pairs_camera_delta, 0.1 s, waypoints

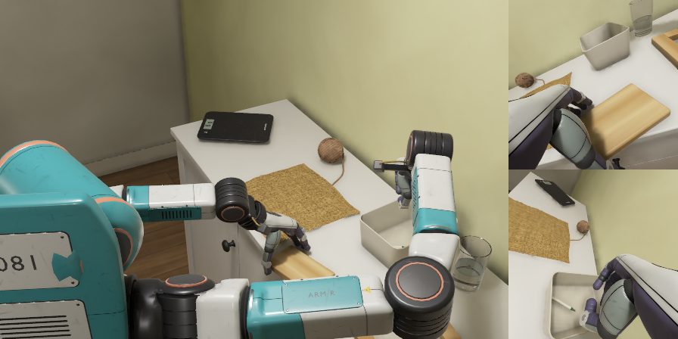R 314 65 1294, 1 83 56, 8 -56 82, 4, tips 17 31 104, 18 64 105, 6 36 87, -9 32 78, -18 32 70. L 75 199 1371, 16 90 41, -77 38 -51, 93, tips 15 10 122, 21 -105 119, 4 -109 122, -13 -105 120, -28 -100 100. Camera 953, -1 -83 -56

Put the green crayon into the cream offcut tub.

R: position x=+0 y=+0 z=+0 rotation rx=+0.0 ry=+0.4 rz=+0.3 grip=+1 thumb thumb_x=+0 thumb_y=+0 thumb_z=+0 index index_x=+0 index_y=+0 index_z=+0 middle middle_x=+0 middle_y=+0 middle_z=+0 ring ring_x=+0 ring_y=-1 ring_z=-1 little little_x=+1 little_y=+0 little_z=+1 | L: position x=-15 y=-85 z=-41 rotation rx=-0.1 ry=+0.3 rz=-0.3 thumb thumb_x=+0 thumb_y=-1 thumb_z=+0 index index_x=+0 index_y=+1 index_z=+1 middle middle_x=+0 middle_y=+4 middle_z=+1 ring ring_x=+0 ring_y=+0 ring_z=-1 little little_x=+0 little_y=-2 little_z=-1
